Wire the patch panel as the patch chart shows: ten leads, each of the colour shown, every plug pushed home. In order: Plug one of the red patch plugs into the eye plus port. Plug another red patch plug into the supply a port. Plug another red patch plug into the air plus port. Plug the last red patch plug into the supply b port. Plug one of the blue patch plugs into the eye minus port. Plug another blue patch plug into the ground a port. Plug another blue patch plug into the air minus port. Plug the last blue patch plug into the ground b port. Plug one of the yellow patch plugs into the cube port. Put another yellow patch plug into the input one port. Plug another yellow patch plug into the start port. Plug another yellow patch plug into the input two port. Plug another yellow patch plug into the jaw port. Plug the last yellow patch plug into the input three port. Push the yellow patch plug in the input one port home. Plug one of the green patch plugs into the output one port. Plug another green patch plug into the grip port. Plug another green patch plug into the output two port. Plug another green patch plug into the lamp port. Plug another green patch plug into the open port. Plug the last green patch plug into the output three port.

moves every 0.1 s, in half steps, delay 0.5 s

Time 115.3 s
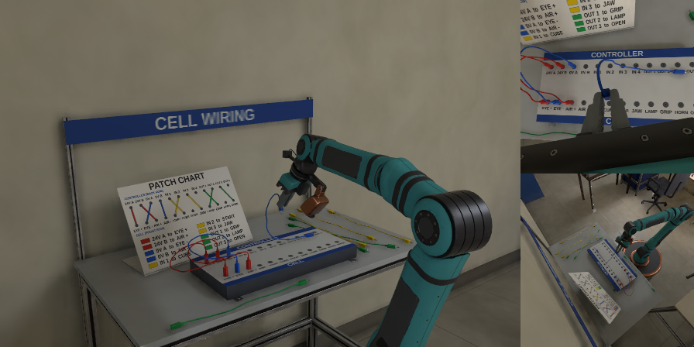C514 R505624621458582539567499574011

R489562479
R495536490
hold
R499504497501500498500
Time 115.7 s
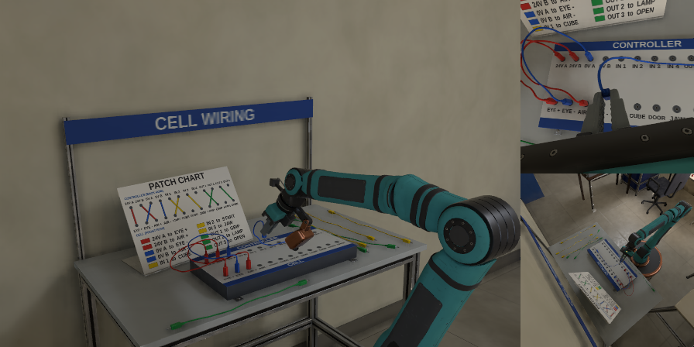C514 R493644609452577541565500576011

hold
hold
hold
R500498500
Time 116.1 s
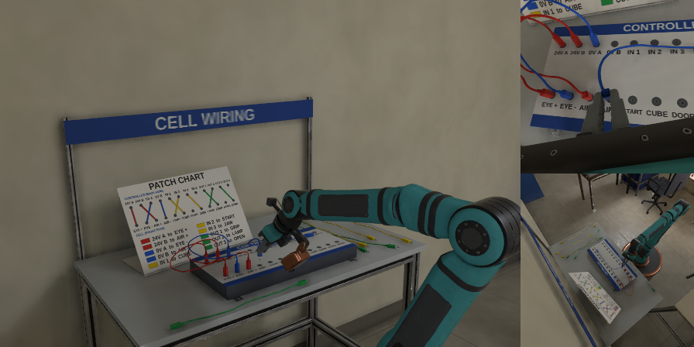C514 R492652606450577541564500577011

hold
hold
R501500503
hold
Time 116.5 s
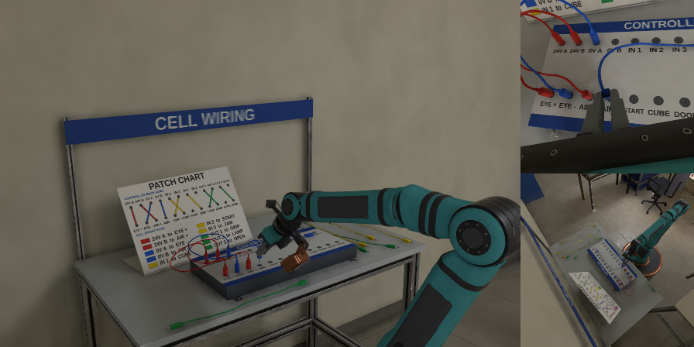C514 R492653606451577541564500577011

hold
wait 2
R501506498
R501512498
R500516500
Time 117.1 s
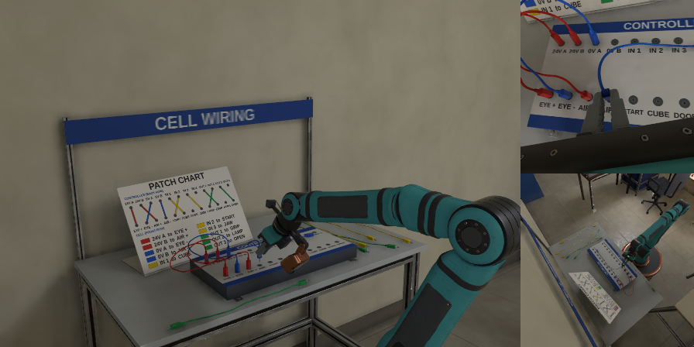C514 R492653607451577541564500577011

R500516500
R500516500
R501514498
R501510498
hold
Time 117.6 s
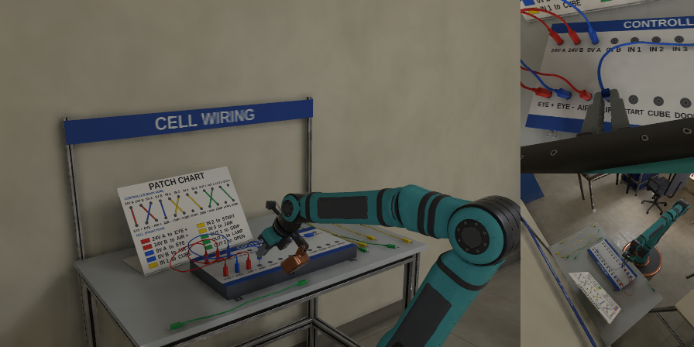C514 R492655606451577541564500577011

hold
hold
hold
R501506498
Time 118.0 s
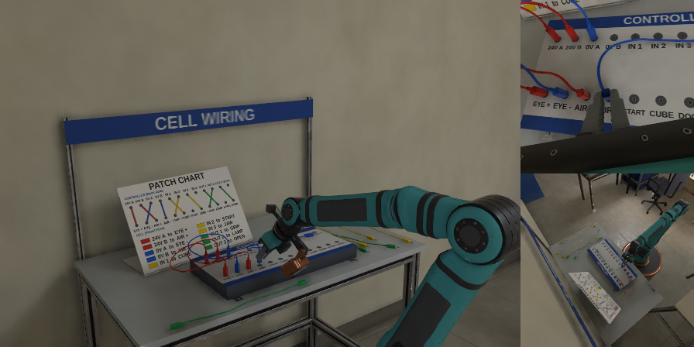C514 R492657607451576542564499577011

R501510498
R501516498
R501518498
R501518498
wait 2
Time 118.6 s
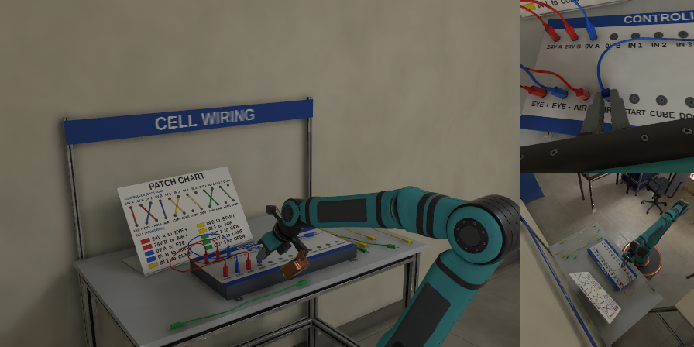C514 R492658607451576542564499577011

R501502498
R501498498
R501496498
hold
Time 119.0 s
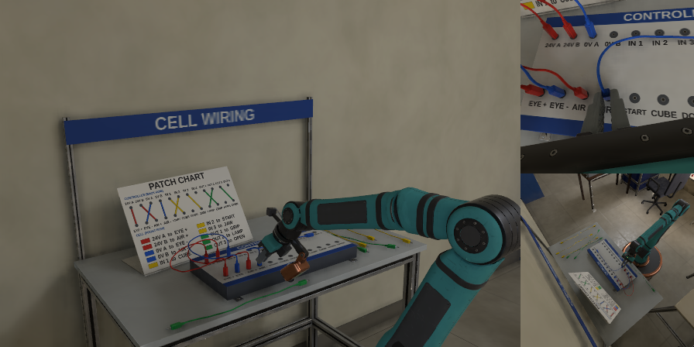C514 R492659607450576542564499577011

hold
R501498498500500500514
R501498498500500500512
hold
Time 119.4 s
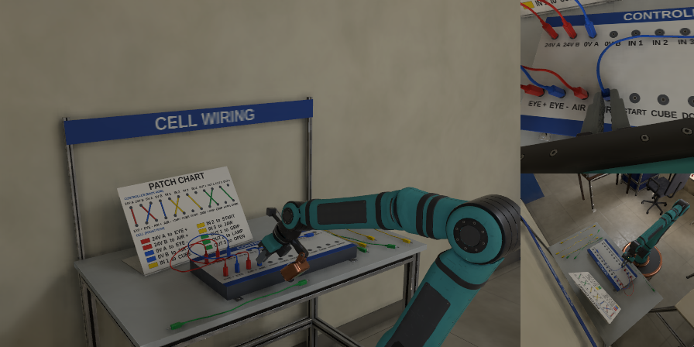C514 R492659607451576542564500577011

hold
hold
hold
R511478490
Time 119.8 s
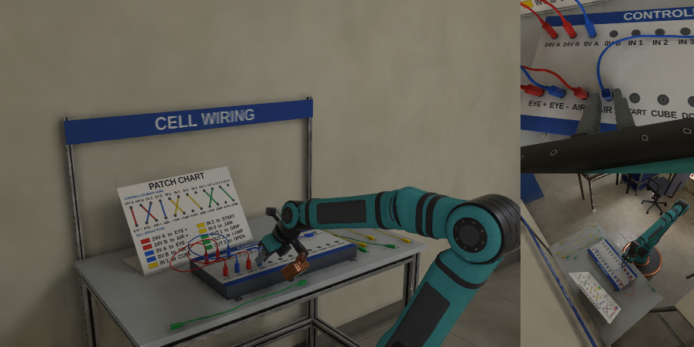C514 R492659606451577542564500577023

R519454484498498499500
R530422481494492491500
R535404489485482482500
R536406503480466467500
R536418518478454456500
R537440532478446449500
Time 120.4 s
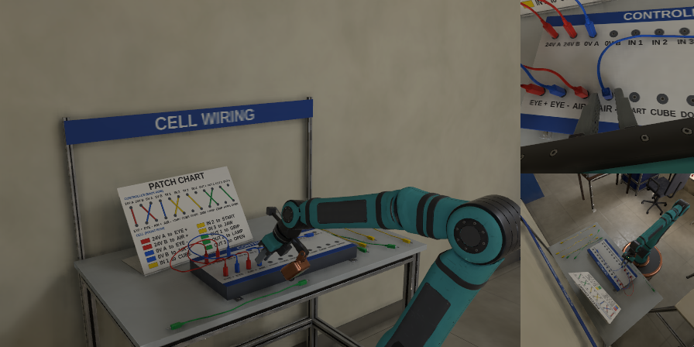C514 R493656605451577541564500577023

R540456541480442445500
R543470548483440443500
R547478550488440443500
R549486554492440444500
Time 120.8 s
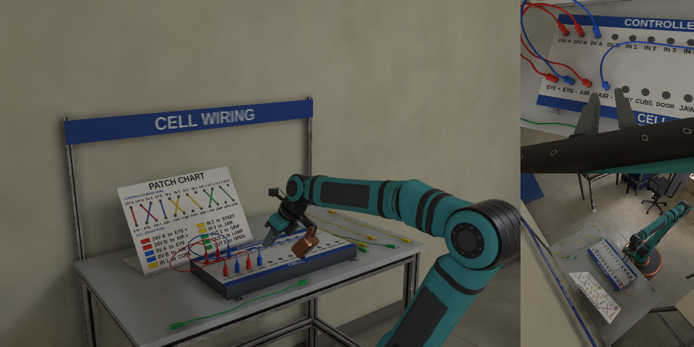C514 R500640605461589524547497588023

R551492555497438444500
R552496557501438444500
R552496557507438446500
R551498562512438446500
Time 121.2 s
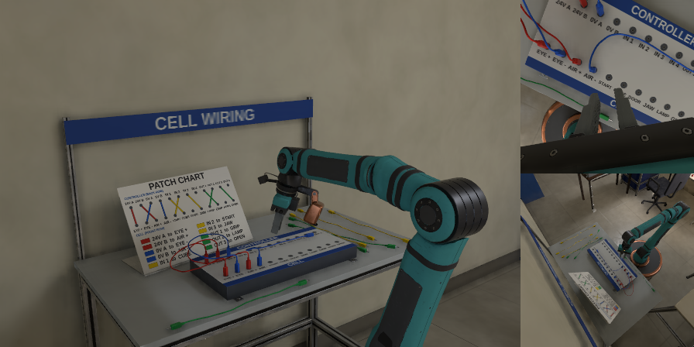C514 R506635612483598508518496598023

R551500566515438448500
R549504570518438448500
R548508572520440452500
R542512568522446457500
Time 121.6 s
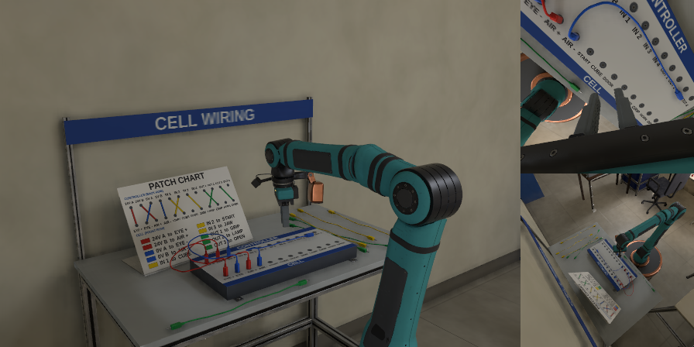C514 R515634623515599508476496597023

R538512561521456466500
R526508542514472478500
hold
hold
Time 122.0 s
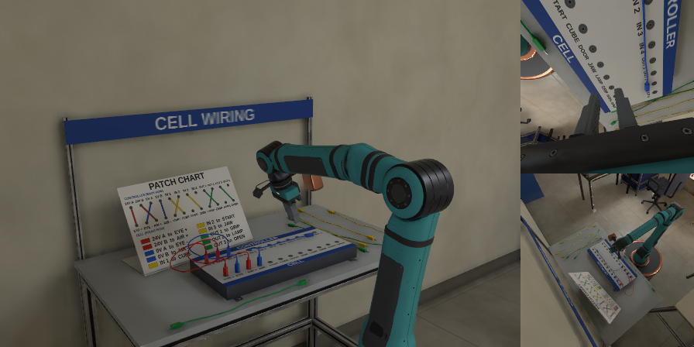C514 R523635635536589527443498582023

R502500501503498499500
hold
hold
hold
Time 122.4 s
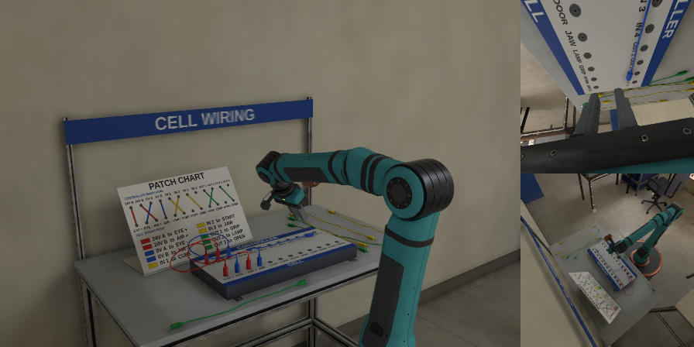C514 R527637641541583539431501572023

hold
hold
hold
hold
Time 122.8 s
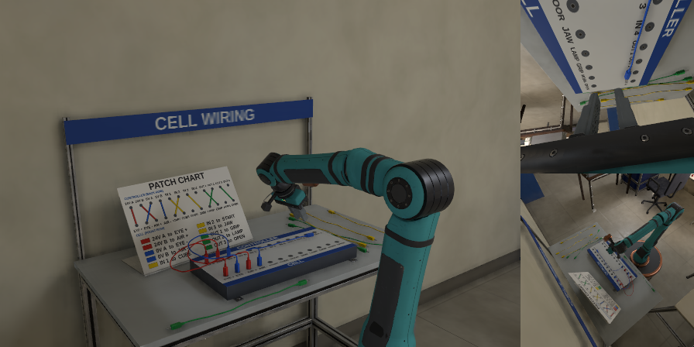C514 R527637642541582540430500572023

R507512519506508494500
R513528543510516487500
R520548571516526477500
R525556588522530471500
R528562595525530466500
R528564592525526464500
R523566573519520469500
R520564552515514476500
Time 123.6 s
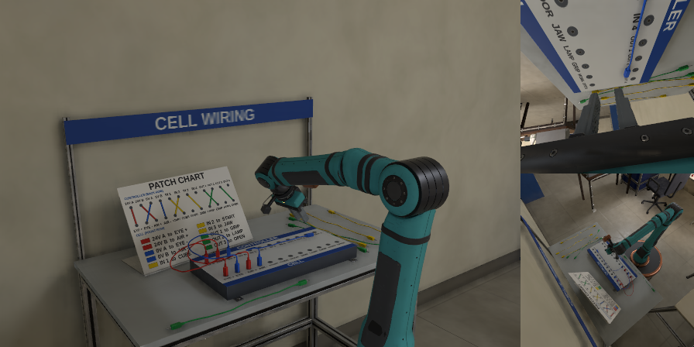C514 R529642650551576540438501578023

R517554527
R513544513
R510526504
R504514500
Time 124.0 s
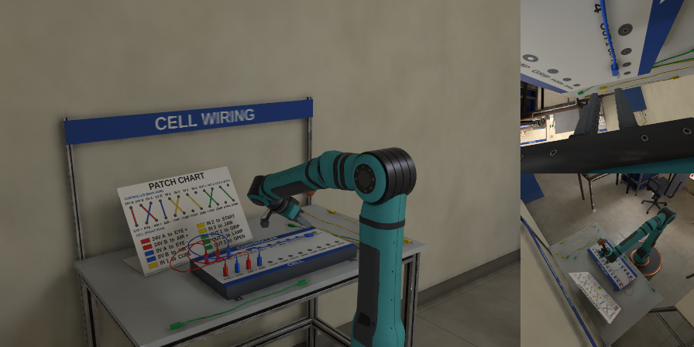C514 R533653664570559540450501587023

hold
hold
hold
R501496498500500500477
